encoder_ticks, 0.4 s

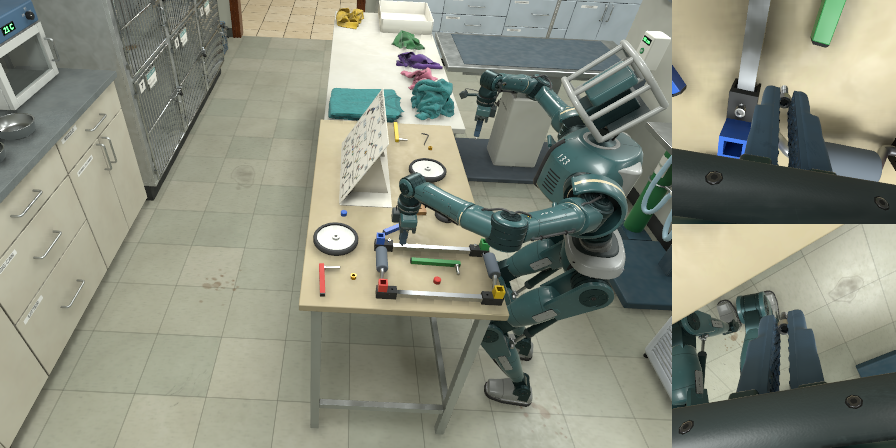R joints 93 70 -73 121 -78 106 54, 361 -299 996, 0 0 -100, -2 -100 0, 8. L joints 102 46 -107 84 -81 82 -129, 527 279 898, 0 0 -100, -26 97 -1, 8. Torso joints 327. Base. Camera 450 1370 1882, 20 -73 -66, -96 -29 4
3110,2849,1215,3427,1155,3259,2657,8,3203,2576,833,3008,1125,2983,583,8,327,0,0,2048

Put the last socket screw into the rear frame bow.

3109,2849,1214,3427,1154,3258,2657,0,3210,2688,816,2927,1120,2997,393,0,328,0,0,2048
